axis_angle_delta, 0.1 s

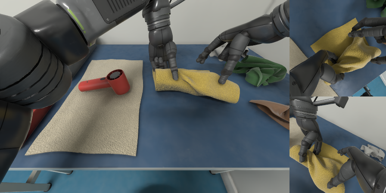R 597 -197 863, -10 29 -95, 99 7 -8, 96, tips 15 -12 123, 24 106 124, 7 106 125, -10 40 66, -21 39 60. L 577 -86 842, -82 -19 -54, -57 14 81, 34, tips 18 -23 125, 24 -74 125, 7 -71 126, -10 -43 56, -22 -42 51. Base. Head 0 20. Camera 332 -2 1035, 66 0 -75, 0 -100 0

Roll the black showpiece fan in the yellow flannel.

right position: -0.9 0.3 -0.3; rotation: -0.05 -1.00 0.00 9.0; thumb: 0.0 0.0 0.0; index: 0.0 0.0 0.0; middle: 0.0 0.0 0.0; little: 0.0 0.0 0.0
left position: 0.0 0.0 0.0; rotation: -0.89 0.29 -0.36 0.2; gripper: 1.9; thumb: -0.1 -2.1 -0.6; index: -0.1 1.2 -0.2; middle: 0.0 1.0 -0.3; ring: 0.0 0.0 0.0; little: 0.0 0.0 0.0
base: 0.0 0.0 0.0
